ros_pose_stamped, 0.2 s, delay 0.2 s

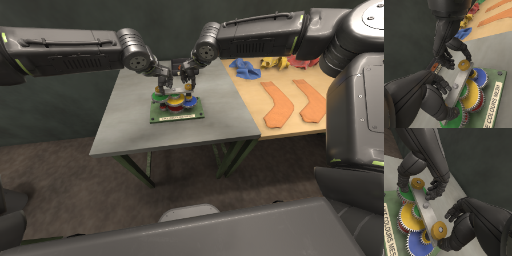R 591 -59 135, 0 0 -100, 89 46 0, 41, tips 8 11 104, 18 64 106, 3 64 105, -11 65 102, -23 67 92. L 564 30 137, 0 0 -100, -88 47 0, 36, tips 12 -14 104, 18 -63 105, 3 -64 105, -11 -65 102, -23 -67 91. Base. Camera 126 -12 454, 59 -8 -80, -14 -99 0
right_pose: {position: {x: 0.5912, y: -0.0588, z: 0.1346}, orientation: {x: -0.517, y: -0.856, z: 0.000, w: 0.003}}
right_gripper: {position: 0.0408}
right_thumb: {thumb_x: 0.0078, thumb_y: 0.0108, thumb_z: 0.1041}
right_index: {index_x: 0.0176, index_y: 0.0642, index_z: 0.1055}
right_middle: {middle_x: 0.0035, middle_y: 0.0641, middle_z: 0.1053}
right_ring: {ring_x: -0.0107, ring_y: 0.0647, ring_z: 0.1021}
right_little: {little_x: -0.0233, little_y: 0.0667, little_z: 0.0922}
left_pose: {position: {x: 0.5636, y: 0.0302, z: 0.1369}, orientation: {x: -0.514, y: 0.858, z: 0.002, w: 0.002}}
left_gripper: {position: 0.0365}
left_thumb: {thumb_x: 0.0122, thumb_y: -0.0141, thumb_z: 0.1045}
left_index: {index_x: 0.0178, index_y: -0.0626, index_z: 0.1051}
left_middle: {middle_x: 0.0033, middle_y: -0.0637, middle_z: 0.1049}
left_ring: {ring_x: -0.0106, ring_y: -0.0649, ring_z: 0.1022}
left_little: {little_x: -0.0229, little_y: -0.0666, little_z: 0.0913}
base: {forward: 0.0000, left: 0.0000, turn_left: 0.000}

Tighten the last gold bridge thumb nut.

right_pose: {position: {x: 0.5454, y: -0.0307, z: 0.1346}, orientation: {x: -0.518, y: -0.856, z: -0.002, w: 0.002}}
right_gripper: {position: 0.0364}
right_thumb: {thumb_x: 0.0143, thumb_y: 0.0150, thumb_z: 0.1044}
right_index: {index_x: 0.0175, index_y: 0.0648, index_z: 0.1054}
right_middle: {middle_x: 0.0035, middle_y: 0.0643, middle_z: 0.1054}
right_ring: {ring_x: -0.0107, ring_y: 0.0646, ring_z: 0.1021}
right_little: {little_x: -0.0232, little_y: 0.0668, little_z: 0.0922}
left_pose: {position: {x: 0.5917, y: 0.0754, z: 0.1365}, orientation: {x: -0.513, y: 0.858, z: 0.000, w: 0.002}}
left_gripper: {position: 0.0380}
left_thumb: {thumb_x: 0.0123, thumb_y: -0.0143, thumb_z: 0.1044}
left_index: {index_x: 0.0177, index_y: -0.0640, index_z: 0.1051}
left_middle: {middle_x: 0.0033, middle_y: -0.0647, middle_z: 0.1049}
left_ring: {ring_x: -0.0107, ring_y: -0.0649, ring_z: 0.1022}
left_little: {little_x: -0.0237, little_y: -0.0671, little_z: 0.0922}
base: {forward: 0.0001, left: 0.0002, turn_left: 0.001}
